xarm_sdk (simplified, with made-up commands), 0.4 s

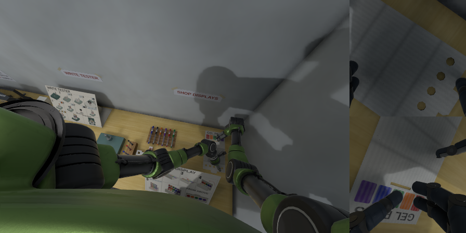R 527 -221 66, -27 36 -89, -53 71 45, 13, tips 0 -15 146, 12 14 147, -12 14 147. L 369 -211 37, 22 -26 -94, -83 -56 -3, 126, tips 0 75 145, 12 -74 147, -12 -74 147. Base. Camera 98 16 1020, 48 13 -87, 26 -97 0
right.set_servo_cartesian([526.9, -221.2, 65.8, 153.0, -0.1, -143.1])
right.set_gripper_position(87)
right.move_thumb(0.0, -15.5, 145.6)
right.move_index(11.5, 14.4, 146.8)
right.move_middle(-11.5, 14.5, 146.8)
left.set_servo_cartesian([369.2, -211.0, 36.6, -177.9, -19.9, -56.8])
left.set_gripper_position(850)
left.move_thumb(0.0, 75.2, 145.4)
left.move_index(11.5, -74.1, 146.5)
left.move_middle(-11.5, -74.1, 146.5)
base.move(0.0, 0.0, 0.0)

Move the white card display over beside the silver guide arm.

right.set_servo_cartesian([527.1, -221.4, 65.6, 153.0, -0.1, -143.1])
right.set_gripper_position(88)
right.move_thumb(0.0, -16.0, 145.1)
right.move_index(11.5, 14.8, 147.3)
right.move_middle(-11.5, 14.8, 147.3)
left.set_servo_cartesian([371.8, -206.3, 12.0, -178.0, -19.8, -58.8])
base.move(-0.1, 0.0, 0.0)
